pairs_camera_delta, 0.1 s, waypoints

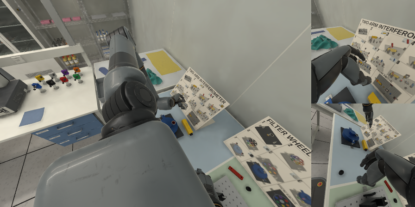R 191 382 505, -2 55 84, 20 -82 54, 32, tips 17 23 124, 26 71 125, 6 71 125, -13 40 67. L 196 1 748, 65 47 60, -2 80 -60, 37, tips 17 -9 124, 27 -83 125, 6 -44 75, -13 -40 66. Base. Head 66 53. Camera 759, 0 -61 -79

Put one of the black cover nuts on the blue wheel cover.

R: position x=-36 y=+40 z=+71 rotation rx=-4.5 ry=-3.0 rz=-5.6 grip=+1 thumb thumb_x=+0 thumb_y=+0 thumb_z=+0 index index_x=+0 index_y=+0 index_z=+0 middle middle_x=+0 middle_y=+0 middle_z=+0 ring ring_x=+0 ring_y=+0 ring_z=+0 | L: position x=+0 y=+0 z=+0 rotation rx=+0.3 ry=-0.3 rz=+0.7 grip=+1 thumb thumb_x=+0 thumb_y=+0 thumb_z=+0 index index_x=+0 index_y=-1 index_z=+0 middle middle_x=+0 middle_y=+0 middle_z=+0 ring ring_x=+0 ring_y=-1 ring_z=-1 | base forward=+0 left=+0 turn_left=+0.0 | head pan=-0.5 tilt=+0.0
